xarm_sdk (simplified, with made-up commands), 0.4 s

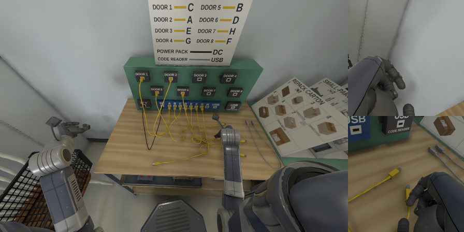R 452 -348 51, 34 15 -93, 39 -92 -1, 11, tips 17 28 106, 17 65 108, 7 43 74, -10 40 66, -21 39 60. L 510 351 221, 79 -31 -52, -38 -93 -3, 15, tips 17 -26 107, 17 -68 108, 7 -44 74, -10 -40 66, -21 -39 59. Base. Head -9 48. Camera 110 -12 648, 66 -11 -74, -16 -99 0
right.set_servo_cartesian([451.8, -347.9, 50.6, -179.4, -21.9, 22.8])
right.set_gripper_position(96)
right.move_thumb(17.3, 28.5, 106.4)
right.move_index(17.5, 65.2, 107.5)
right.move_middle(6.5, 43.3, 73.9)
right.move_ring(-9.9, 40.2, 65.9)
right.move_little(-21.2, 39.2, 59.7)
left.set_servo_cartesian([510.0, 350.9, 221.5, -176.7, -58.3, -25.0])
left.set_gripper_position(129)
left.move_thumb(16.7, -26.3, 106.5)
left.move_index(17.1, -67.7, 108.0)
left.move_middle(6.7, -44.0, 73.6)
left.move_ring(-9.9, -40.3, 65.9)
left.move_little(-21.0, -38.8, 59.3)
base.move(0.0, 0.0, 0.0)
head.move(-9.4, 47.8)

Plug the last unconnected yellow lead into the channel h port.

right.set_servo_cartesian([453.1, -346.0, 45.4, -179.3, -21.8, -1.4])
right.set_gripper_position(98)
right.move_thumb(17.1, 27.9, 106.2)
right.move_index(17.4, 65.3, 107.6)
right.move_middle(6.5, 43.3, 74.0)
right.move_ring(-9.9, 40.2, 66.6)
right.move_little(-20.4, 39.1, 59.5)
left.set_servo_cartesian([510.2, 350.3, 221.5, -176.7, -58.3, -25.0])
left.set_gripper_position(133)
left.move_thumb(16.8, -26.4, 106.5)
left.move_index(17.0, -67.6, 107.9)
left.move_middle(6.7, -44.0, 73.7)
left.move_ring(-9.9, -40.4, 65.2)
left.move_little(-20.7, -38.8, 59.3)
head.move(-9.6, 47.8)
